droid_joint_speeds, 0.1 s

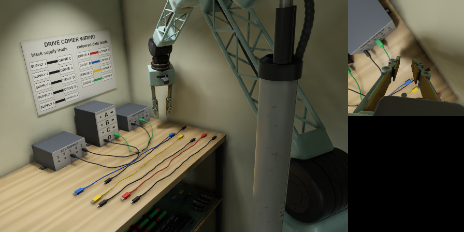R joints 5 41 87 -2 43 16, 938 -93 90, 16 -4 -99, -34 -94 -1, 40. Torso joints 39. Base. Camera -292 537 613, 81 -46 -37, -51 -86 -5

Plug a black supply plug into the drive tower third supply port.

[0.06, -0.07, 0.15, -0.22, 0.05, 1.31, 0.77, 0.000, 0.000, 0.000, 0.00]
